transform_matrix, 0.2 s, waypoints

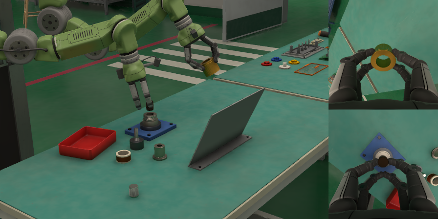R 481 179 97, 17 16 -97, 68 -73 0, 17, tips 18 -16 146, 18 17 146, -18 4 146, -18 -5 146. L 546 452 176, 44 23 -87, -56 -69 -47, 36, tips 19 26 145, 18 -26 146, -18 -26 146, -18 26 146. Base. Camera 1563 -1089 700, -58 74 -35, 79 61 -3
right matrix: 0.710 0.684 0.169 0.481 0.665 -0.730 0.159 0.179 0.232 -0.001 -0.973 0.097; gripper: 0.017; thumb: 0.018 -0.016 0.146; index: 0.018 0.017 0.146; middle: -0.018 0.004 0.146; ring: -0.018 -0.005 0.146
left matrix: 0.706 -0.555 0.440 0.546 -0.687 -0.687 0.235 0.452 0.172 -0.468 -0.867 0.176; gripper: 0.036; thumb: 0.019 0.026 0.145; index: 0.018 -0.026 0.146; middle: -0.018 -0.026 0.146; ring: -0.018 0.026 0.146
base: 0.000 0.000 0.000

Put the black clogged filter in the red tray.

right matrix: 0.711 0.683 0.167 0.479 0.665 -0.730 0.157 0.178 0.229 -0.001 -0.973 0.109; gripper: 0.002; thumb: 0.018 0.014 0.129; index: 0.018 -0.023 0.121; middle: -0.018 -0.036 0.114; ring: -0.018 0.033 0.117
left matrix: 0.706 -0.555 0.441 0.546 -0.687 -0.687 0.235 0.452 0.173 -0.469 -0.866 0.177; gripper: 0.021; thumb: 0.017 -0.006 0.131; index: 0.026 0.019 0.121; middle: -0.010 0.019 0.120; ring: -0.010 -0.019 0.120
